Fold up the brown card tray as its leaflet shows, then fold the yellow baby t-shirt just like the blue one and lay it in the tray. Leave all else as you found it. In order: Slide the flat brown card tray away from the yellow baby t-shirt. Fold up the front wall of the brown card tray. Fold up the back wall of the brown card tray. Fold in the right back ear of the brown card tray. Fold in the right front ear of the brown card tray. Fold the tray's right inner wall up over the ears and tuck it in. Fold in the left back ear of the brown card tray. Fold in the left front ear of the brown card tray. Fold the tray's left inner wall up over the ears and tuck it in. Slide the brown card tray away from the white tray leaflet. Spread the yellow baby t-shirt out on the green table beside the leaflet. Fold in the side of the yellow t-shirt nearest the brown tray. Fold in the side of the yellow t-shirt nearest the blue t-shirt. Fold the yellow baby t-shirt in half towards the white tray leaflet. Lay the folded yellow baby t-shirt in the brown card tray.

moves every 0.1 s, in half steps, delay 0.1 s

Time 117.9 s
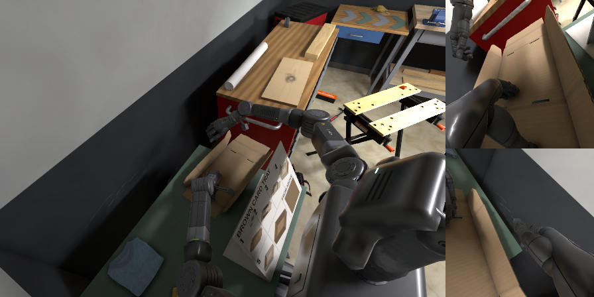C549 R490699439484599496402483492000t564596580i523580605m504584611r487579606l468568591e585642405 L488717377500600503477503403096t515511622i521395624m504394625r488394622l472395602e482662276

hold
hold
hold
hold
hold
Lm498501501
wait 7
Lm498501500
hold
hold
hold
hold
Lm498502502
hold
hold
hold
hold
hold
Rt505494504i500502504m500500501
Rt512471520i500509514m500504505r500502504l500501502
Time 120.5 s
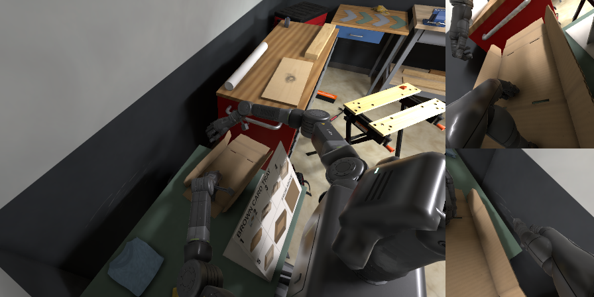C549 R490699439484599496402483492000t564595580i523580605m504584611r487579606l468568591e585642405 L488717377500600503477503403096t515511622i521395624m504393625r488394622l472395602e482662276

Rt501439537i499518519m500509509r500510511l501508510 Lm498502502
Rt468415541i498519514m500515511r501517513l503523514
Rt446420526i499514505m500515509r501521511l503535507
Rt453447508i499506500r501518505l503526501
Rt475473498i500503500m500507502
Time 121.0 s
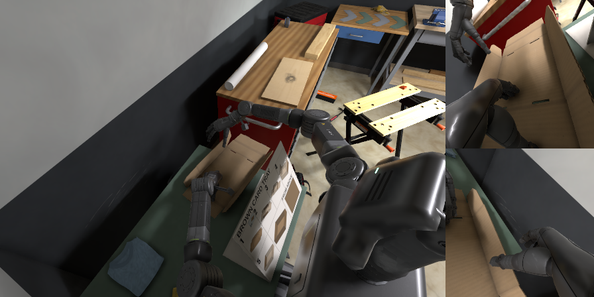C549 R490699439484599496402483492084t536504626i521604625m504602624r487600621l471599604e585642405 L488717377500600503477503403096t515511622i521395624m504394626r488394622l472395602e482662276

Rt489490497
Rt492497499
hold
Rl501499501
hold
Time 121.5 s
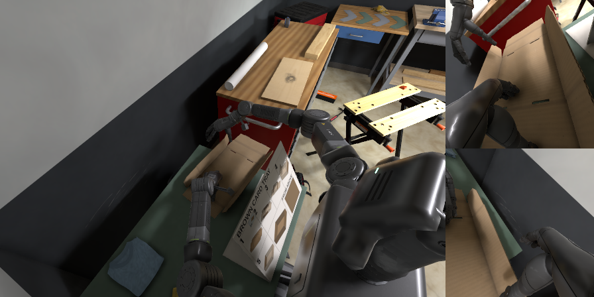C549 R490699439484599496402483492096t515488623i521604625m504606625r488607621l472604602e585642405 L488717377500600503477503403096t515511622i521395624m504394626r488394622l472395602e482662276

Rl500500501
Rl500501499 Lm498502501
hold
hold
hold
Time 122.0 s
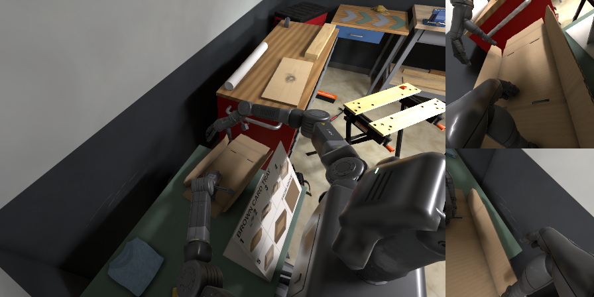C549 R490699439484599496402483492096t515488623i521604625m504606625r488607621l473601604e585642405 L488717377500600503477503403096t515511622i521395624m504394625r488394622l472395602e482662276

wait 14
R488488505
R481478512500502500500 Lm498501500
R480480526501510504500
R485490540502520511500e500494500
R489494547505526514500e503498500 Lm498502501
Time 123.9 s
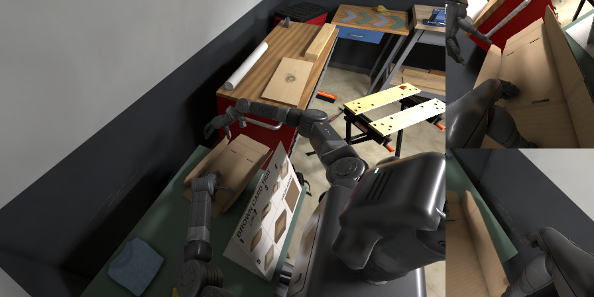C549 R487696443481598497402481497096t515488623i521604625m504606625r488607621l473601604e583641406 L488717377500600503477503403096t515511622i521395624m504393624r488394622l472395602e482662276

R490494549505528514500
R489496547505528514500 Lm498502502
R486496547503526513500
R486494547503526513500
R487498543503526513500 Lm498502502
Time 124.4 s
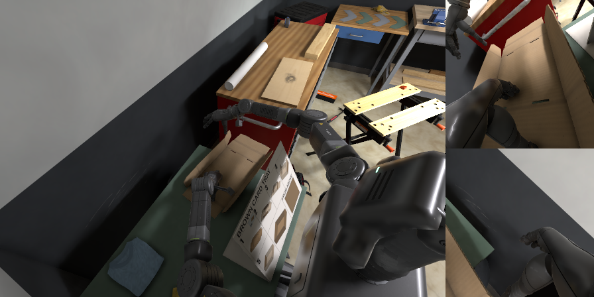C549 R484694456469595506407468520096t515488623i521604625m504606625r488607621l473601604e582643405 L488717377500600503477503403096t515511622i521395624m504393625r488394622l472395602e482662276

R493520528502518509500
R496542511501508504500
R498552501
R498548501502502499500
R497530500
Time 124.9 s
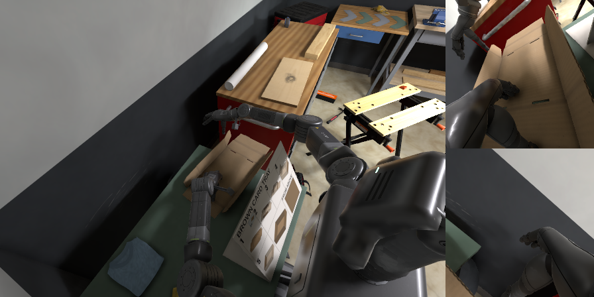C549 R483702461464593511412463529096t515488623i521604625m504606625r488607621l473601604e579649403 L488717377500600503477503403096t515511622i521395624m504394625r488394622l472395602e482662276

hold
R499500498
hold
hold
R510496496500496500500
R522492494500492500500
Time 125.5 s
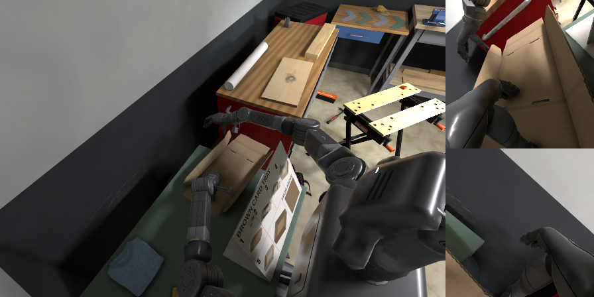C549 R483705461465593512412463529096t515488623i521604625m504606625r488607621l473601604e579650402 L488717377500600503477503403096t515511622i521395624m504394625r488394622l472395602e482662276

R526490493500490500500
R526490490498490501500
R523494487500490500500t500499500
R520494483500488500500
R518492481500486500500
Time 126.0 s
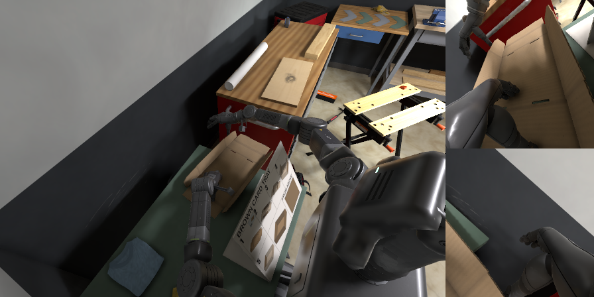C549 R490703459464593509410462521096t515489623i521604625m504606625r488607621l473601604e586649403 L488717377500600503477503403096t515511622i521395624m504394625r488394622l472395602e482662276

R520494480500486500500t501499500e524490503
R517494477500488500500
R513494475499488498500
R512492474499486498500t500498499
R512492471500486500500
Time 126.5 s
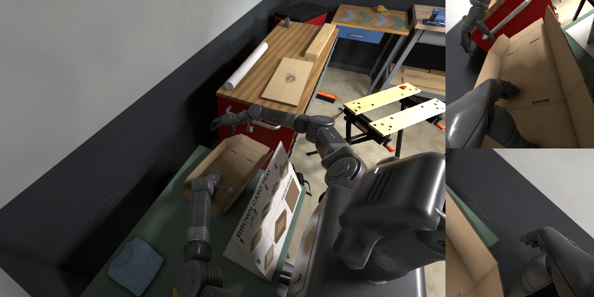C549 R494701453463593504408462510096t515488623i521604625m504606625r488607621l473601604e592647403 L488717377500600503477503403096t515511622i521395624m504394625r488394622l472395602e482662276

R508494469500488500500t501498499
R503494468500488500500
R502494466499486498500
R501494467499486498500
R496496469498488501500
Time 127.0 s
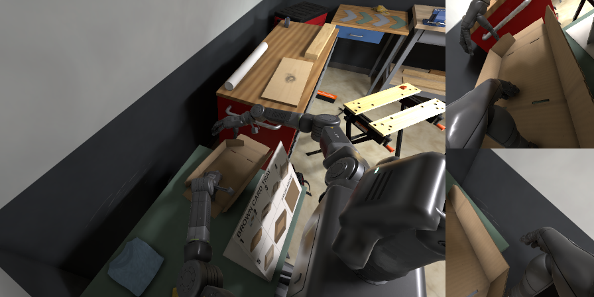C549 R497700444463593500407463498096t515487622i521604625m504606625r488607621l473601604e597645403 L488717377500600503477503403096t515511622i521395624m504394625r488394622l472395602e482662276

R493498468498488501500
R493498471500488500500
R492496473499488498500t502500500
R489498472499488498500
R485500474500486500500t502502500
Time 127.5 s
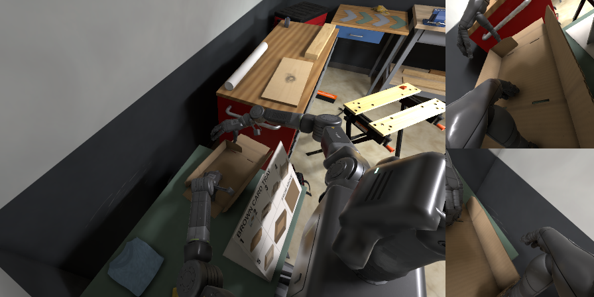C549 R495699436463593495408462488096t515487622i521604625m504606625r488607621l473601604e597646403 L488717377500600503477503403096t515511622i521395624m504394625r488394622l472395602e482662276

R485500474500486500500t502502500
R483500475500488500500t504503501
R482500476500488500500t504503501
R480500477500488500500t504503501
R480502480500488500500
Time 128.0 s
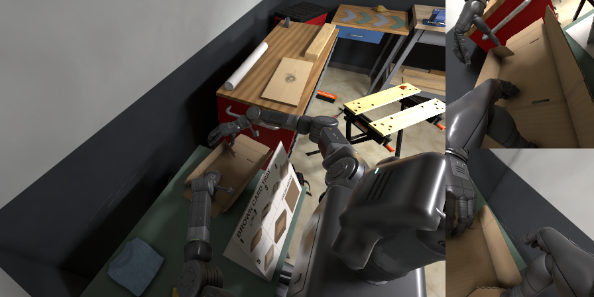C549 R492699429463593491410462477096t518489623i521604625m504606625r488607621l473602604e593648402 L488717377500600503477503403096t515511622i521395624m504394625r488394622l472395602e482662276

R481502482499488498500t500502500
R485500489499492498500t498502500
hold
Rt498502500 Lm497502501
Rt498502500
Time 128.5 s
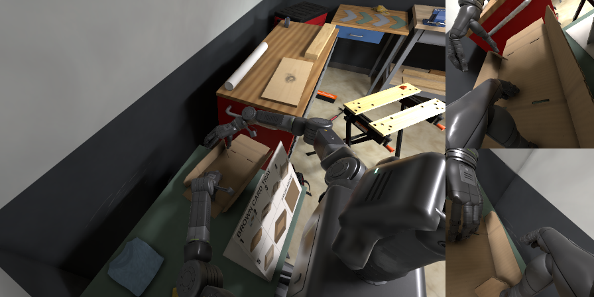C549 R489699426465593488412463471096t517491623i521604625m504606625r488607621l473602604e590650402 L488717377500600503477503403096t515511622i521395624m504394625r488394622l472395602e482662276

hold
hold
hold
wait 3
Lm498502502
R501500502
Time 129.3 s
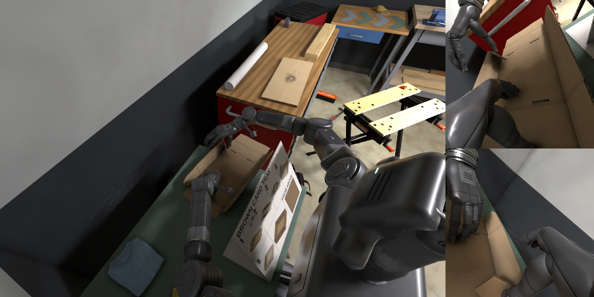C549 R489699426464593488412462471096t516493623i521604625m504606625r488607621l473602603e590650402 L488717377500600503477503403096t515511622i521395624m504394625r488394622l472395602e482662276

R512500508
R522500516501498502500
R527500522e511488504 Lm498502501
R527498524500498500500e508488503
R522494528500496500500t499498501
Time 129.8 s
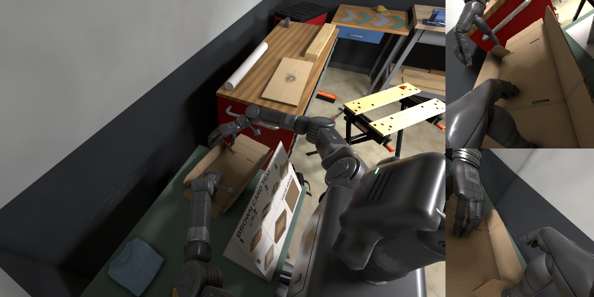C549 R495699431464593488413462470096t516493623i521604625m504606625r488607621l473602603e592648403 L488717377500600503477503403096t515511622i521395624m504394626r488394622l472395602e482662276

R518494532498496501500t500496501
R513492536498496501500
R514492531498494501500t500498500
R519486507500490503500t500499500
R522480483498488504500
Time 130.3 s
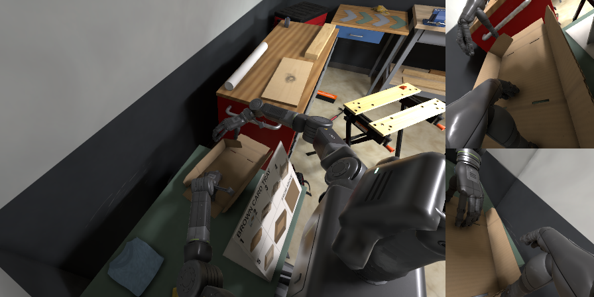C549 R500696437463592485415460465096t515488623i521604625m504606625r488607621l473603603e590648403 L488717377500600503477503403096t515511622i521395624m504394625r488394622l472395602e482662276

R525478470497488505500
R526478469497488505500
R525478470497488505500
R525478468497488505500
R526486463495486504500
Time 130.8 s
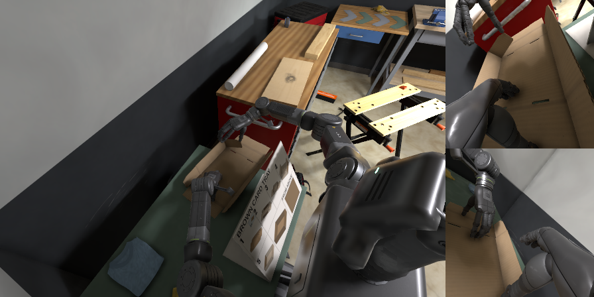C549 R507691429460589479422455457096t515488623i521604625m504606625r488607621l473603603e599644403 L488717377500600503477503403096t515511622i521395624m504394625r488394622l472395602e482662276

R530494458497486503500
R528500454495486504500
R528498454495486504500
R528498454495486504500
R527498455495486504500e526490493 Lm499502501
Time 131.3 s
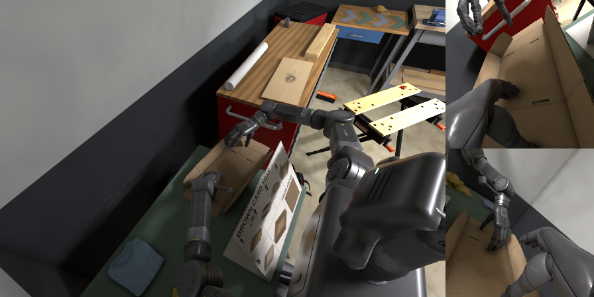C549 R515689417460587471430450449096t515488623i521604625m504606625r488607621l473603603e607639402 L488717377500600503477503403096t515511622i521395624m504394625r488394622l472395602e482662276

R527498455495484504500e525496492
R530498455495484504500e525494492
R530498455497486503500e525492492
R528498454497486503500e525490492
R528500454495486504500e522494491 Lm498502501
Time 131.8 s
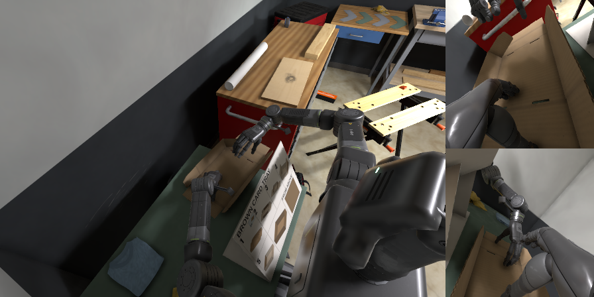C549 R524689404461584463439446441096t515488623i521604625m504606625r488607621l473603603e614636400 L488717377500600503477503403096t515511622i521395624m504393625r488394622l472395602e482662276

R525498459495488504500e519502491
R513498475497492503500
R503500492
hold
hold
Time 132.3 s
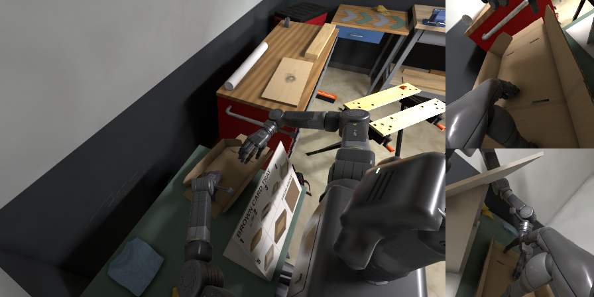C549 R528689399461583459444444439096t515488623i521604625m504606625r488607621l473603603e617636398 L488717377500600503477503403096t515511622i521395624m504393625r488394622l472395602e482662276

hold
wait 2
R505506488500496500500e506510495
R513512478500494500500e512526487
R517516471497494500500e520532480
R519516473497494500500e517536480
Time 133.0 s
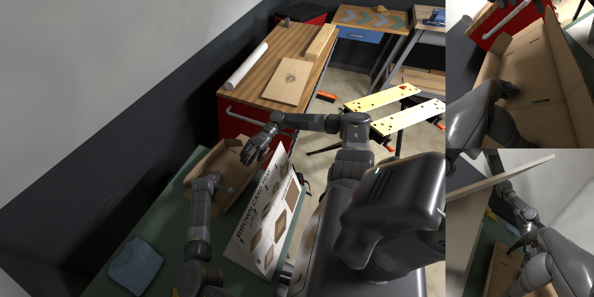C549 R530691395463582457446443438096t515488623i521604625m504606625r488607621l473603603e620640396 L488717377500600503477503403096t515511622i521395624m504393625r488394622l472395602e482662276

R517516474498492501500e516538478
R516514473498492501500e514538477 Lm499503502
R516514473497492500500e513538475
R514516474497492500500e510538475
R505522485
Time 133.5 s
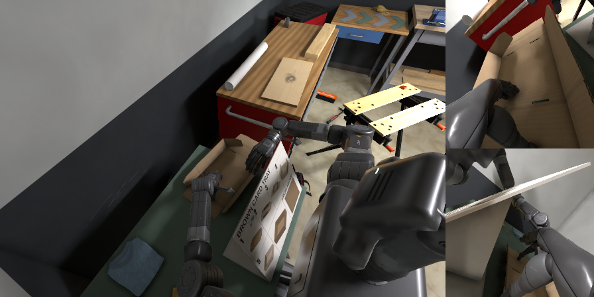C549 R536695387465581453451442435096t515488623i521604625m504606625r488607621l473603603e623650390 L488717377500600503477503403096t515511622i521395624m504393625r488394622l472395602e482662276

R493530495
R489534499
R490532501
R493518501
hold
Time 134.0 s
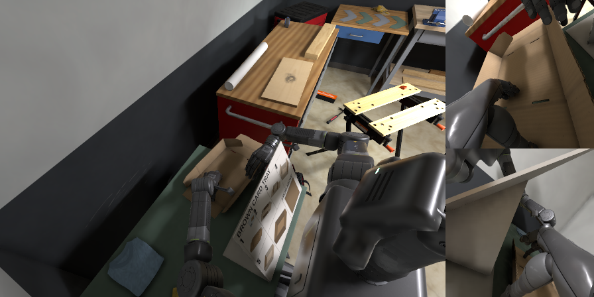C549 R535702387465581453452441435096t515488623i521604625m504606625r488607621l473603603e621656388 L488717377500600503477503403096t515511622i521395624m504393625r488394622l472395602e482662276

hold
hold
hold
R496500501 Lm498503501
hold
R497498503
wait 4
R490494504500502500500
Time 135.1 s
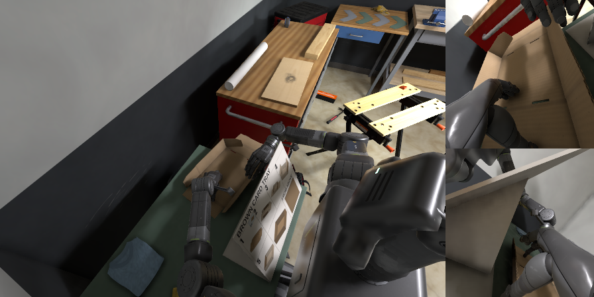C549 R534702387465581453452441435096t515488623i521604625m504606625r488607621l473603603e620656389 L488717377500600503477503403096t515511622i521395624m504393625r488394622l472395602e482662276

R484488506
R480484507500502500500
R481484509500504500500
R480486510500504500500
R478490514500504500500 Lm498504502
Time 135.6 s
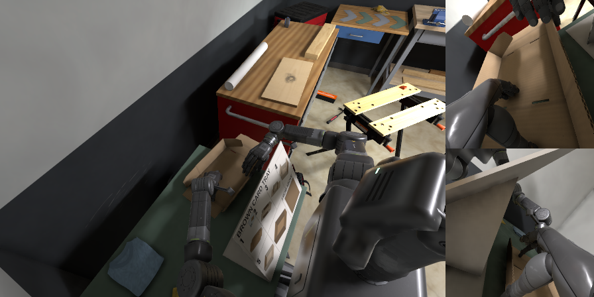C549 R530699389464581454450441436096t516488623i521604625m504606625r488607621l473603603e619655390 L488717377500600503477503403096t515511622i521395624m504393625r488394622l472395602e482662276

R478492514500504500500t499500500
R478492514500504500500
R478496514500506500500e488498508
R476500516500508500500 Lm499504502
R476500516500508500500t498500500
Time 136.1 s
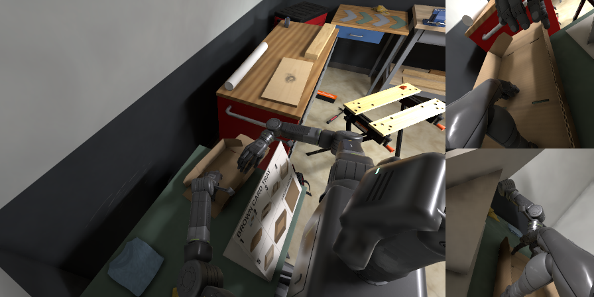C549 R525697393461581456447441439096t517488623i521604625m504606625r488607621l473603603e615656391 L488717377500600503477503403096t515511622i521395624m504394625r488394622l472395602e482662276

R476502516500506500500
R478502514500506500500t497500500
R479504513t496500500
R482508513502504499500t495501500 Lm499504501
R482508513501504499500t494501500
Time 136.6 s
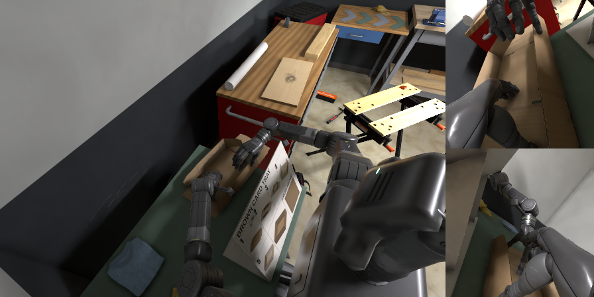C549 R520698396460581457443441442096t518488623i521604625m504606625r488607621l473603603e612658392 L488717377500600503477503403096t515511622i521395624m504394626r488394622l472395602e482662276

hold
Rt493500499
R496500501501500501500t493500499
Rt493500499
Rt492500499
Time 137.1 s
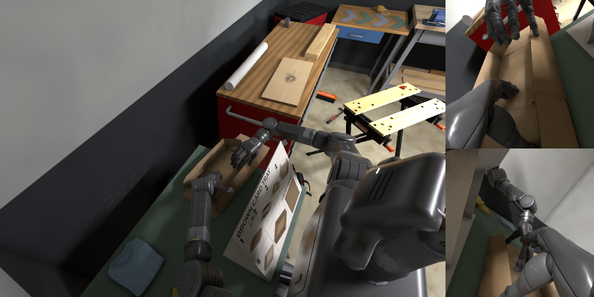C549 R519699398459581459442442443096t516488623i521604625m504606625r488607621l472603603e611659392 L488717377500600503477503403096t515511622i521395624m504393625r488394622l472395602e482662276

Rt492500499
R494502500t492500499
R493504501
R493506504
R493506504
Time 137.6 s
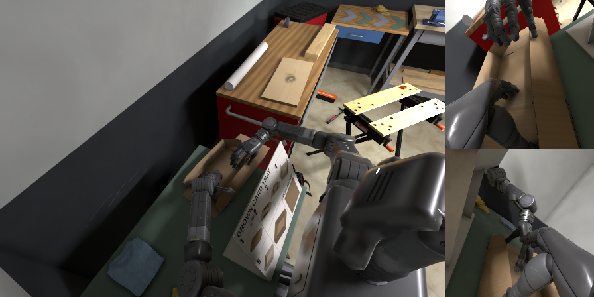C549 R519700398459581459442442443096t513488623i521604625m504606625r488607621l472603603e610660392 L488717377500600503477503403096t515511622i521395624m504393625r488394622l472395602e482662276

R493506504
R491506505
R497500500500500500500t495500500
hold
Rt496500499
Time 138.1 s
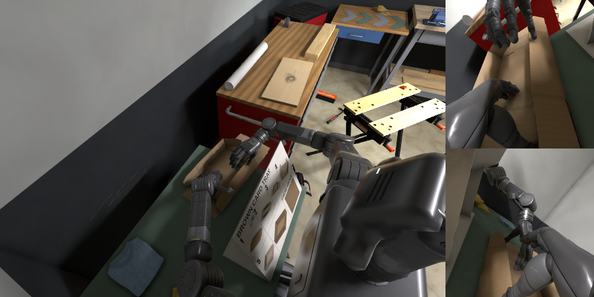C549 R518700398459581459442442443096t512488623i521604625m504606625r488607621l472603603e610660392 L488717377500600503477503403096t515511622i521395624m504393625r488394622l472395602e482662276

Rt498500499
Rt498500499
Rt496500499
Rt498500500
Rt499500500
hold
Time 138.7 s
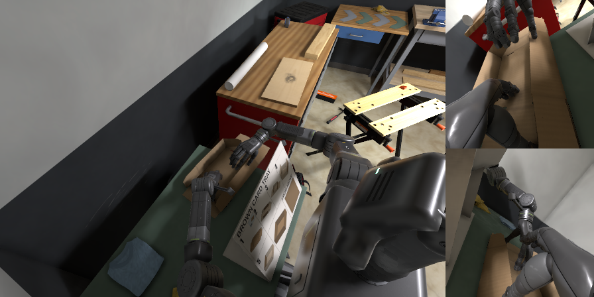C549 R518700398459581459442442443096t514488622i521604625m504606625r488607621l472603603e610660392 L488717377500600503477503403096t515511622i521395624m504393625r488394622l472395602e482662276

Rt498500499
hold
Rt499500499
R508494493501498502500t497500500
R522488483503496500500t500499500
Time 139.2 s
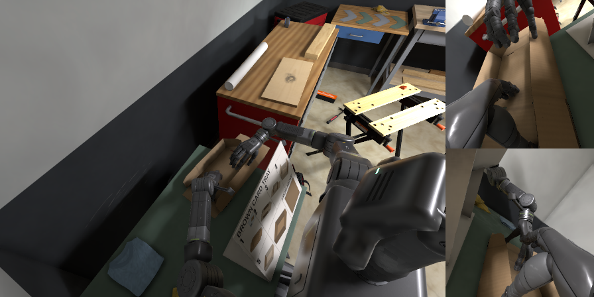C549 R519700398459581459442442443096t515489622i521604625m504606625r488607621l472603603e611659391 L488717377500600503477503403096t515511622i521395624m504393625r488394622l472395602e482662276

R533490477503500497500t498500500
R535496477505506496500t499499499
R532504485506508495500t497500499
R527510495505508493500t500499500
R524512500503508495500t499499501e528486489
